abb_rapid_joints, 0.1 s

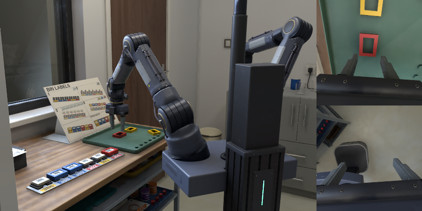R joints -14 -4 -15 111 -22 74 6, 338 -290 223, 0 0 -100, 0 -100 0, 110. L joints 0 36 -18 89 -12 52 -58, 504 328 57, 0 0 -100, -77 -64 0, 53. Torso joints 487. Base. Camera -1039 677 523, 92 -34 -22, -34 -94 0
T_ROB_R: MoveAbsJ [-14.4,-3.9,-14.7,111.0,-21.9,73.9,6.2], vmax, fine, tool0;
T_ROB_R: g_MoveTo 110.0;
T_ROB_L: MoveAbsJ [0.1,36.4,-18.0,88.7,-11.6,51.9,-57.5], vmax, fine, tool0;
T_ROB_L: g_MoveTo 52.7;
Set_torso [487.5];
Set_base [0.0,0.0,0.0];

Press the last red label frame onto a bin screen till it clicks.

T_ROB_L: MoveAbsJ [-0.4,39.7,-17.4,86.1,-11.1,51.3,-56.1], vmax, fine, tool0;
